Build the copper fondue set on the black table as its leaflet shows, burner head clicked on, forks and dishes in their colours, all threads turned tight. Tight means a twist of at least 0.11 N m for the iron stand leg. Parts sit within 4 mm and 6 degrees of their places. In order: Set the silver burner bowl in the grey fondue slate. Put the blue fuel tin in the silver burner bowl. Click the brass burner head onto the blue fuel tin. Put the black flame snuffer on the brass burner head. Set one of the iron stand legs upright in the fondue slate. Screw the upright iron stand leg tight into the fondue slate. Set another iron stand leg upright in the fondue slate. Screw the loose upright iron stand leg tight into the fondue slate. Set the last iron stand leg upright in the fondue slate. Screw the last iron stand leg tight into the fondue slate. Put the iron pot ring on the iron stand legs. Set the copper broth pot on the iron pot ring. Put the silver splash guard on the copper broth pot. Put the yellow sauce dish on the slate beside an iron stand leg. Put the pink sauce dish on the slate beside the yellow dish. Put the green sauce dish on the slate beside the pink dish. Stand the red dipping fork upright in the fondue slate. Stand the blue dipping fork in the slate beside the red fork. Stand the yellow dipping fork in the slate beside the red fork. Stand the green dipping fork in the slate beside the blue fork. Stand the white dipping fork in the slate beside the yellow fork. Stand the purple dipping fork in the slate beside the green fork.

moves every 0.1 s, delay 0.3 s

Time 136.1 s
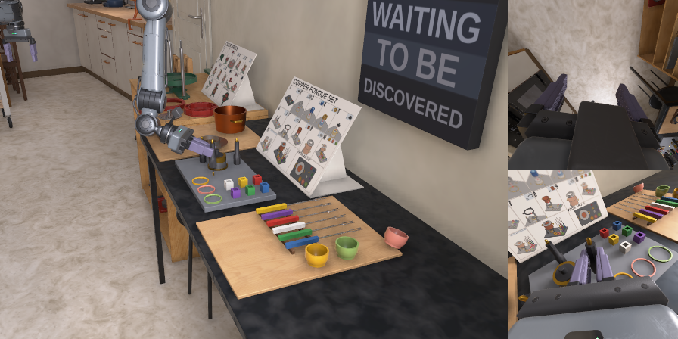C524 R471635579593535487486500401015e424531619 L253596742500600500600500503094e245542655

hold
hold
hold
R500506501
R500512501
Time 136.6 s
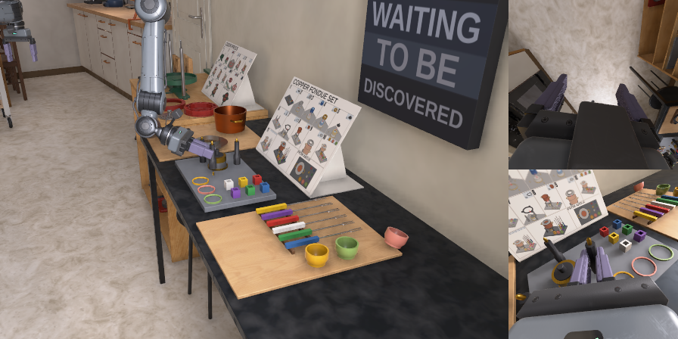C524 R471635579593535487486500401015e424531619 L254596742500600500600500503094e245542655

R499513500
R500511500
R500506500
hold
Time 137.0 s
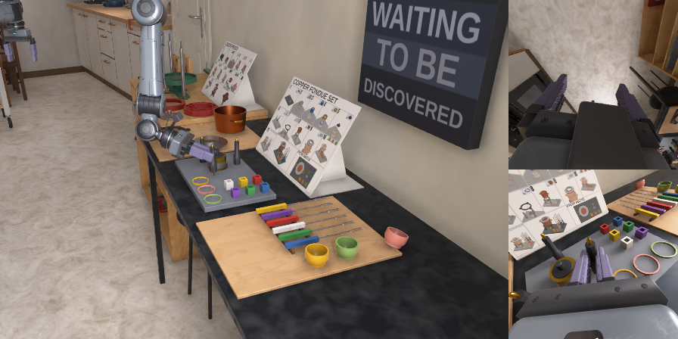C524 R471639580593535487486500401015e420535618 L254596742500600500600500503094e245542655

hold
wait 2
R499502500500500500512
hold
hold
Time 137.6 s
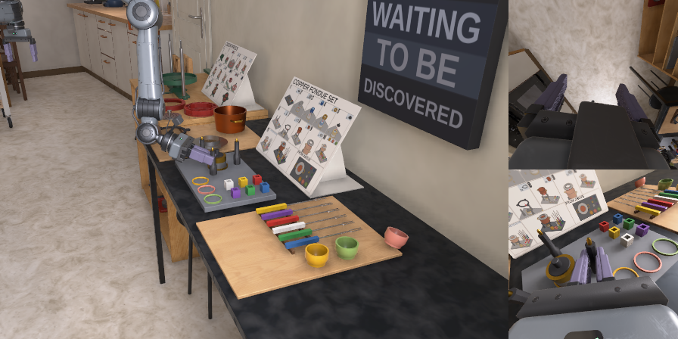C524 R471641580593535487486500401015e418536618 L254596742500600500600500503094e245542655

hold
hold
hold
R501500501501500506500
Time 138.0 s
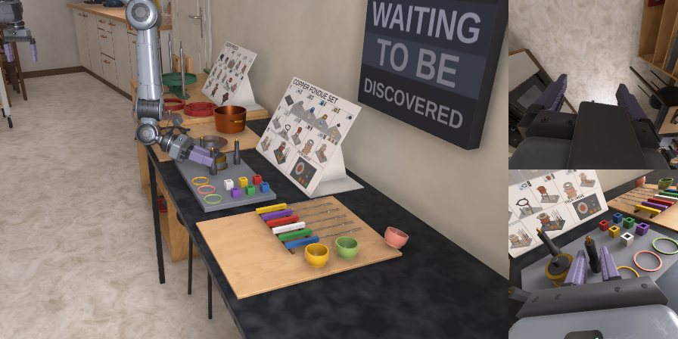C524 R471641580593535487486500401027e417537618 L254596742500600500600500503094e245542655

R501500501503500517500
R502498499503500524500e541463506
R501497498503500526500e536460499
R498498498504500527500
R498499499504500527500
